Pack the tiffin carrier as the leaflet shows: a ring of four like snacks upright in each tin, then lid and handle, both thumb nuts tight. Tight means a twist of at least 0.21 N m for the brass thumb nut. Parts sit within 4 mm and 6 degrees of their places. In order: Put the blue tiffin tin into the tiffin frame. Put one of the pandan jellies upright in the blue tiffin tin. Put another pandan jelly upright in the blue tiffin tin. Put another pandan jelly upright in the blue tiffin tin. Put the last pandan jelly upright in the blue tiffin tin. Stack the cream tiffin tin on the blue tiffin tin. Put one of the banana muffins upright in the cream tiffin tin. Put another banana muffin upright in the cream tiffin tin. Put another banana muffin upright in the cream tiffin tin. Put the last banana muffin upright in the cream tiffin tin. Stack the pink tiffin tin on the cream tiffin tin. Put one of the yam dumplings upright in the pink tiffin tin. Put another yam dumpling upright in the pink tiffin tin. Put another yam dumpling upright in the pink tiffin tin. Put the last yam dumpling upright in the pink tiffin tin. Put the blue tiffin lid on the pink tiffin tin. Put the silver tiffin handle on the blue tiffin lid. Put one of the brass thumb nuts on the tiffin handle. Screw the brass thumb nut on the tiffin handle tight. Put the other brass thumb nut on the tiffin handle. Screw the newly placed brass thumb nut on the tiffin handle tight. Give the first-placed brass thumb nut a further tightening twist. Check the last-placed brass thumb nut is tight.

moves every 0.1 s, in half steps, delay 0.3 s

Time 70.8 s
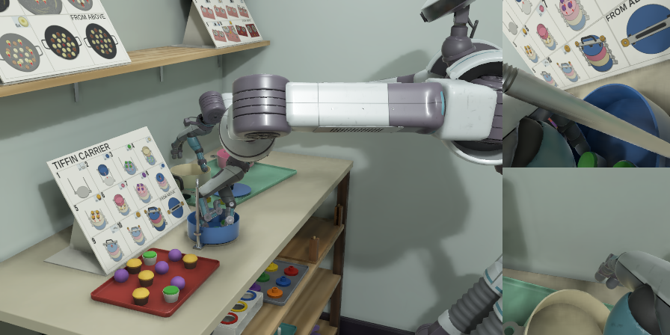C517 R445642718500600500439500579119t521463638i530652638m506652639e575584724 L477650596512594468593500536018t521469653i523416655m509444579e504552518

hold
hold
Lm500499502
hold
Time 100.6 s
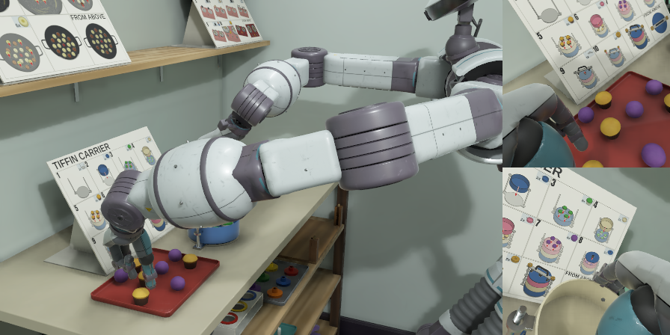C517 R473622606497600501427497568119t524476646i531639649m506634654e543555690 L441643514524596512571491430028t521475653i522408655m509446593e540552445

R506502502t500501500i501500500m501500500
Rt500501500m500501500
Rt499501499i499499500m500500499
Rt499500499i499499500m500501499
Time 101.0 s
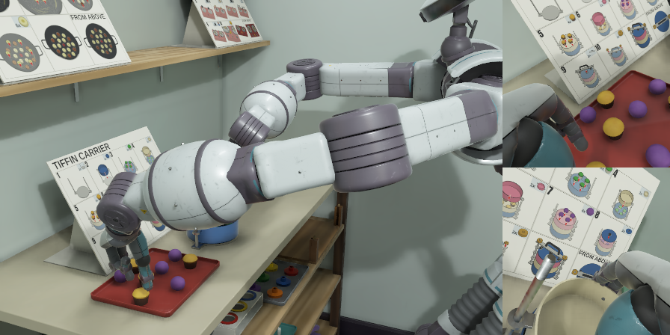C517 R472636606498600502427498568119t525476646i531640648m506635654e542562690 L439644515524596512570491430028t521475653i522408655m509446593e540552445

Rt504497498i500503498m500502498
Rt499493495i500505496m500507494
Rt498489494i499507494m500511490
Rt493492495m500510491
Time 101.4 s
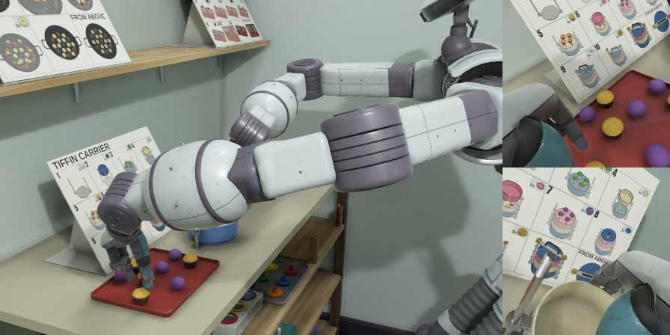C517 R472636607498600502427497568119t525475645i531641648m506637653e542562690 L440644515524596512570491430028t521475653i522408655m509446593e540552445

Rt496495497i499503497
Rt498502500m500502498
hold
R500500500t500502501
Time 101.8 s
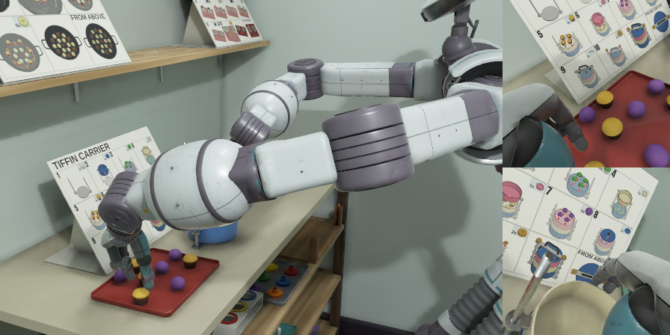C517 R473635606498600501427497568119t524465640i531648642m506647644e542562690 L440644515524596512570491430028t521475653i522408655m509446593e540552445

hold
Rt500501501m500499501
Ri500499500
R500496500 L500504500
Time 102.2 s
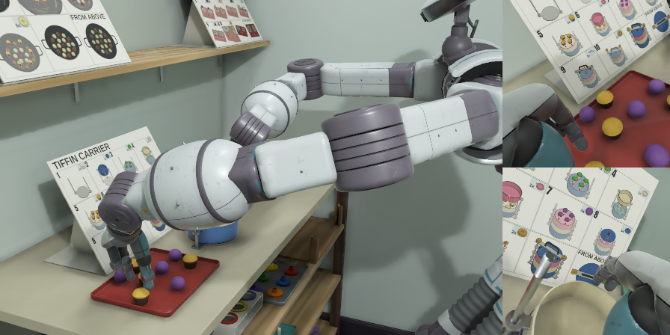C517 R472635607498600501427497568119t522467640i530648641m506649642e542562690 L440644515524596512570491430028t521475653i522408655m509446593e540552445

R500478500 L500520500
R500456500 L502536501
R500430500e500460504 L502542501
R500414506t500497499i500503499m500502498e505448510 L500536500t500498500i500503500
R502414529t500495497i500504497m500504496e515450527 L500522500500502500500t500495500i500506500
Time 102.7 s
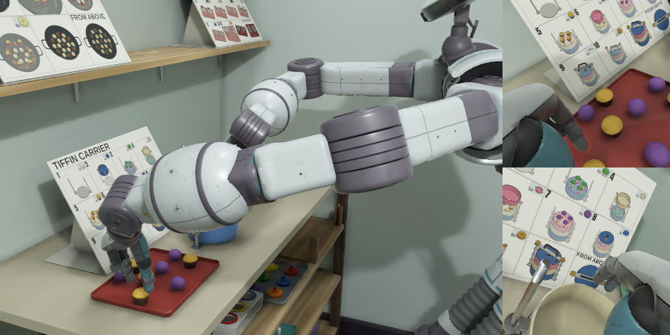C517 R472632607498600501427497568119t522468641i530647641m506648643e542561690 L440647515524596512570491430028t521475653i522408655m509446593e540553445

R505432555e527462547
R504454585e541474567 L502502501500500500500t500496500i501506500
R506474603500502500500e550484577 Lt500496500i501506500
R505486611500510500500e552492573 Li501506500
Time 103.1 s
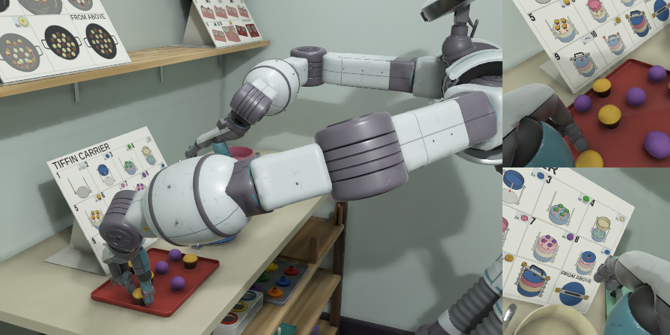C517 R473616610498600502427497568119t522464639i530650640m506651640e544552693 L440653514525596512570491429024t521472653i522412655m509446593e539556446

R508496610501516498500e549498563 Lt500496500i501506500
R506502609501522498500e547500556 Lt500498499i500504499m500500499
R506508609502524501500e545506551 Lt501494499i501506498m500500497
R507512612502524501500e546506549 Lt501491498i501509497m500501496
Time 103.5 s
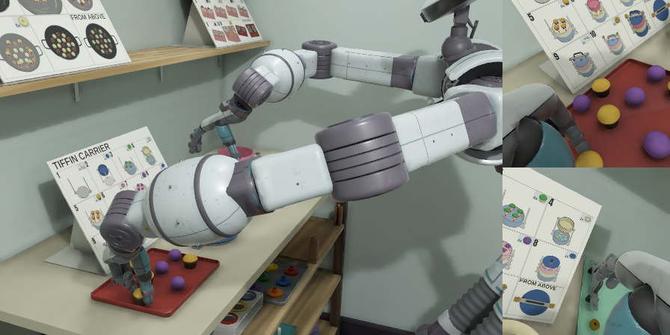C517 R474611631497600502430497571119t522463638i530651638m506652639e554548708 L440653515524596512570491429018t521470653i523417655m509446593e539556446

R507514612502522501500e546506547 Li501508498m500500496
R505510611502524501500e544504542 Lt501490498i501508498m500500496
R506512609503524499500e542506537 Lm500500496
R507514607503522499500e540506535 Lm500500496
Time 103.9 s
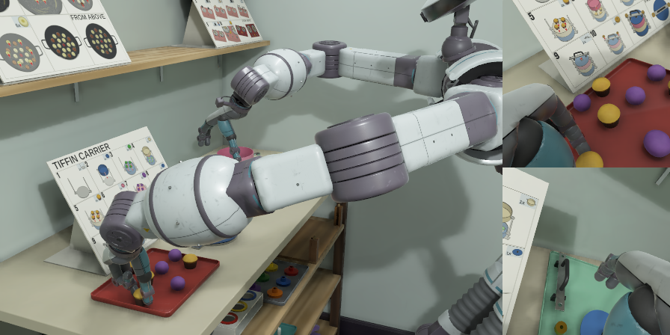C517 R476612655498600502443497582119t522463638i530651638m506652639e564549719 L440653515525596512570491429016t521469653i523419654m509446590e539556446

R506514609502522501500e539506532 Li501508498m500500496
R508516610502524501500e541510533
R506512609502524501500e540508530 Lm500500496
R506514609503524499500e534506523
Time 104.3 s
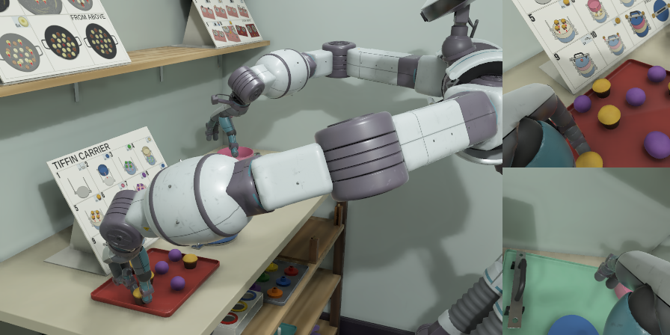C517 R477615678499600503457496590119t522463638i530651638m506652639e573550728 L440653515524596512570491429014t522467653i523420654m509446585e539556446

R508516610504524500500e534506523
R506516609504524501500e531506520 Lm500499498e497492503
R506520609502522501500e529510520
R505514611502522501500e528506517
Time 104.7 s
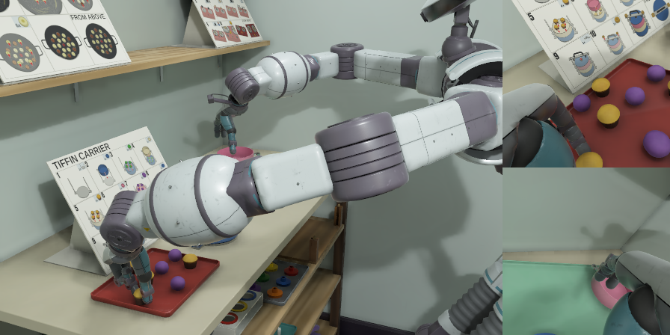C517 R478618698499600504472496596119t522463638i530651638m506652639e581552734 L440653515525596512570491429013t522466653i523420654m509446581e539556446

R508520608503524499500e521510512
R507520607502524501500e516508508
R507524607502522501500e512510507
R506524609504522501500e507512505
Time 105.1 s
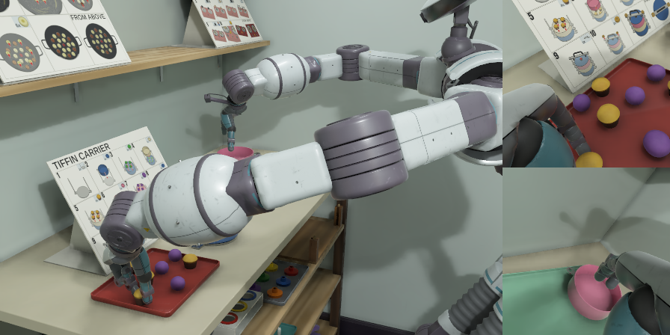C517 R480621721500600505488495599119t522463638i530651638m506652639e587554738 L440653515525596512570491429013t522466653i523420654m509445579e539556446

R507528607504524500500e502514501
R507528607503524499500e494514498
R505528605502522501500e491514496
R506526592504520501500
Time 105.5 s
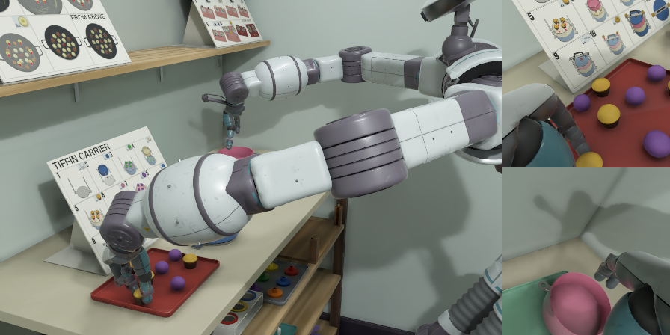C517 R481626744501600506505494600119t522463638i530651638m506652639e590555739 L440653515525596512570491429013t522466653i523421654m509445579e538555447

R502522574504516501500
R501522543502510501500
R500522517
R499514502
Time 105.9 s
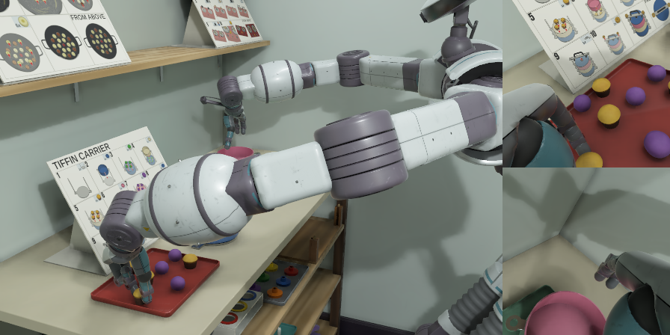C517 R483632768503600506523493597119t522463638i530651638m506652639e589559739 L440653515524596512570491429013t522466653i523421654m509445579e539556446

L500500500
hold
R500500500
L500498500
